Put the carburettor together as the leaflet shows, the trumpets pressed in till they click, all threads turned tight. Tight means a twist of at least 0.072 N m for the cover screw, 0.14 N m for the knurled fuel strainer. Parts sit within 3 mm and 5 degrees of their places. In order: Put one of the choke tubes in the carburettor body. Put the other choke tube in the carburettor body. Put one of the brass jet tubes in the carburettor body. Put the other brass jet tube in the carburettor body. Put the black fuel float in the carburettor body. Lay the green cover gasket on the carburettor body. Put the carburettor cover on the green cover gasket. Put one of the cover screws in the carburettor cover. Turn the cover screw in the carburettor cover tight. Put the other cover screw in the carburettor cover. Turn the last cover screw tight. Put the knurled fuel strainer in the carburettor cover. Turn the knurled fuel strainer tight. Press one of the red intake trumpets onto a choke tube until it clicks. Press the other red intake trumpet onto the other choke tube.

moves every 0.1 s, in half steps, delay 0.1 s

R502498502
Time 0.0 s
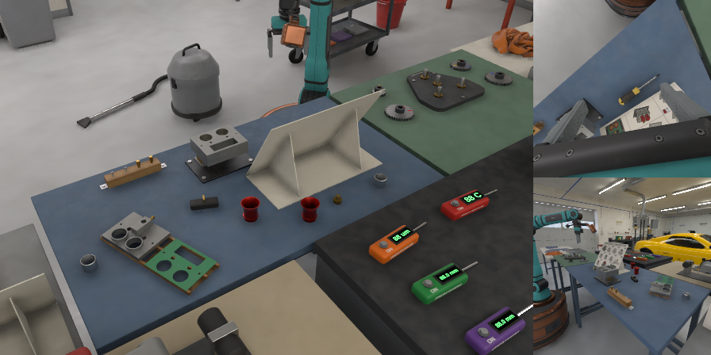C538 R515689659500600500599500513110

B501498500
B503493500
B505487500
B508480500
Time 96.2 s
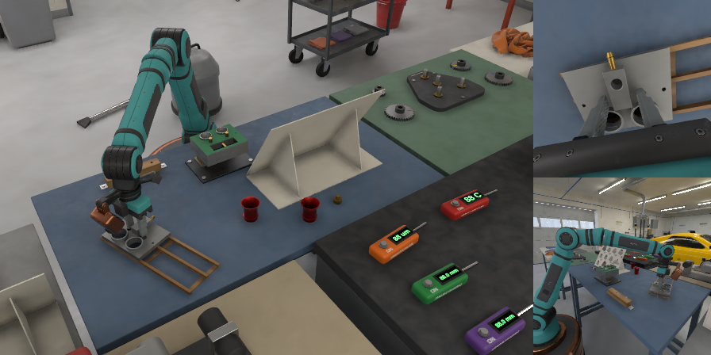C538 R404750510500600500580500441042

R501498502500500500460
R501498502500500500474
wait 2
R510472517500508500500
R522444536500518500500
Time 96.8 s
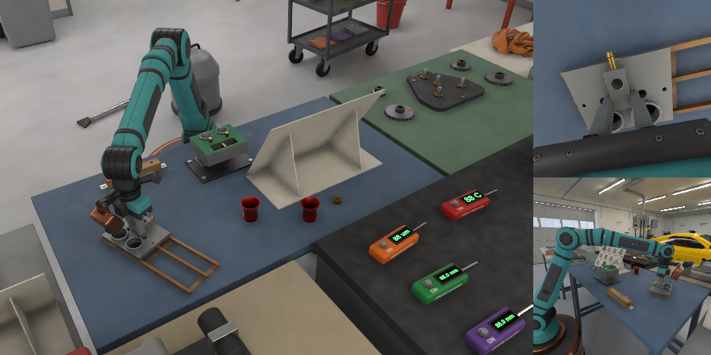C538 R404750510500600500580500440026

R543420570500540500500
R561408598498560501500
R574414617499578501500
R580422626500586500500
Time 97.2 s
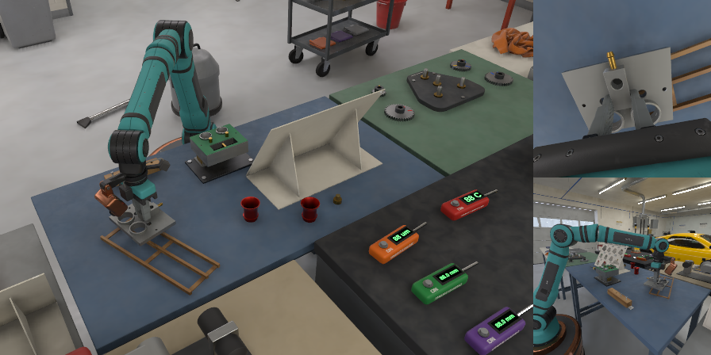C538 R411739522500600500563500422026

R583432632500588500500
R583440634500590500500
R584444636500590500500
R586448636500590498500
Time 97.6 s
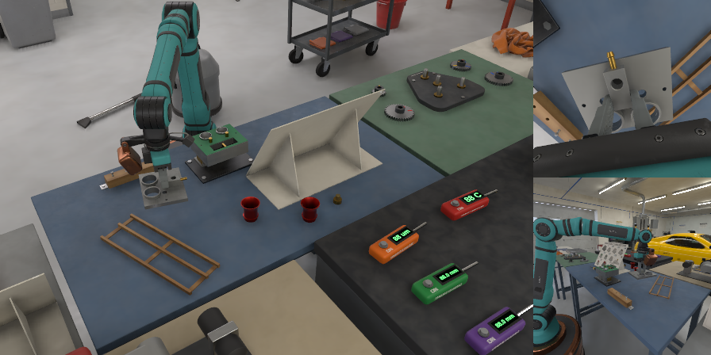C538 R425729543499600499515499401026

R585450636502590498500
R587454638502590500500
R586460639502590500500
R588466640500588500500
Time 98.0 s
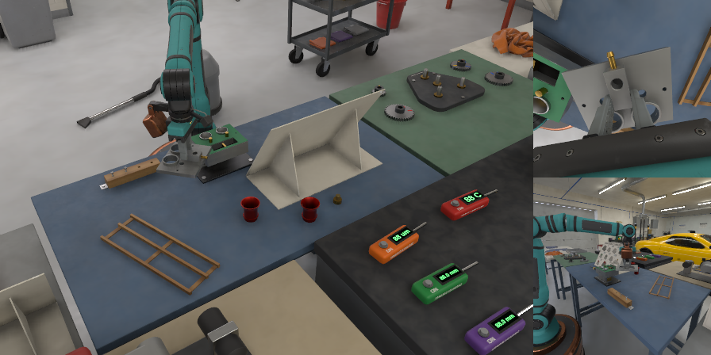C538 R439721566499600500463499407026

R585476639502586499500
R582486633502580499500
R564508606502562499500
R546524575501542499500
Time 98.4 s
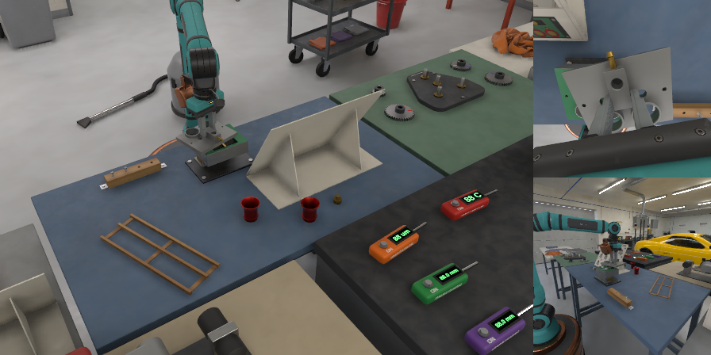C538 R453718589499600500423499436026

R525524539
R510512517
R503500507500502500500
hold
